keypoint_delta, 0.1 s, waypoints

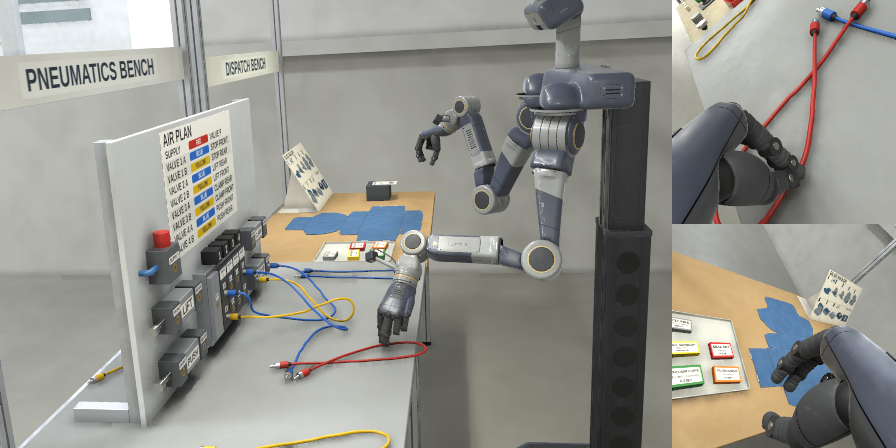R 282 405 2465, -14 98 15, -67 -21 71, 27, tips 15 26 124, 24 68 126, 6 68 125, -10 40 66, -21 39 59. L 81 700 1661, -15 99 2, 38 4 93, 0, tips 15 -43 125, 25 -45 124, 9 -52 126, -10 -42 56, -22 -42 51. Base. Camera 1557, -1 24 97, 100 5 0

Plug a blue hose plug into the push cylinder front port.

R500500500499501500499501500 L510501571500501503500501503t503472487i495509495m496513493r500499500l501501501 B500499500
